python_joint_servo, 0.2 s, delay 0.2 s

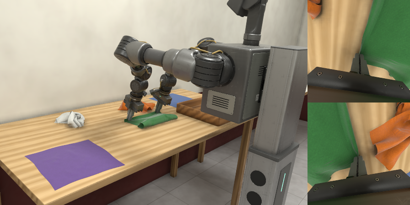R joints 96 8 -122 83 -55 -8 -105, 625 -104 822, 31 0 -95, 95 1 31, 2. L joints 96 9 -124 83 -53 -8 76, 626 116 821, 31 0 -95, -95 -1 -31, 2. Torso joints 704. Base. Camera -481 1079 1346, 67 -69 -28, -70 -71 7
right.servo_j([1.668, 0.142, -2.138, 1.441, -0.951, -0.141, -1.836])
right.gripper.move(0.002)
left.servo_j([1.679, 0.156, -2.169, 1.453, -0.926, -0.133, 1.329])
left.gripper.move(0.002)
torso.move(0.704)
base.move(0.000, 0.000, 0.000)

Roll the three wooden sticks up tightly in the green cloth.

right.servo_j([1.664, 0.141, -2.136, 1.434, -0.952, -0.125, -1.840])
right.gripper.move(0.001)
left.servo_j([1.677, 0.156, -2.167, 1.449, -0.930, -0.118, 1.326])
left.gripper.move(0.000)
